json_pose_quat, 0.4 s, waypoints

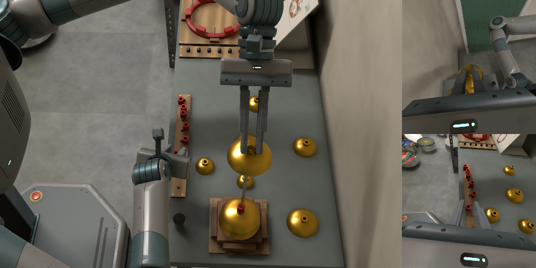R 489 89 42, 13 70 -70, 98 -19 0, 31. L 660 -107 379, -1 -70 -71, -100 1 1, 17. Base. Camera 581 -588 1134, -2 56 -83, 100 3 0
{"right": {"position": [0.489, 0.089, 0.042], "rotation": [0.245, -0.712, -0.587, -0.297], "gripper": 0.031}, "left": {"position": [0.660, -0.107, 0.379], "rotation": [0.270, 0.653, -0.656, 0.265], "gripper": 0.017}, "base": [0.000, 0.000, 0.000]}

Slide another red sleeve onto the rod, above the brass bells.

{"right": {"position": [0.489, 0.090, 0.039], "rotation": [0.244, -0.712, -0.588, -0.295], "gripper": 0.012}, "left": {"position": [0.660, -0.110, 0.357], "rotation": [0.272, 0.653, -0.655, 0.267], "gripper": 0.011}}
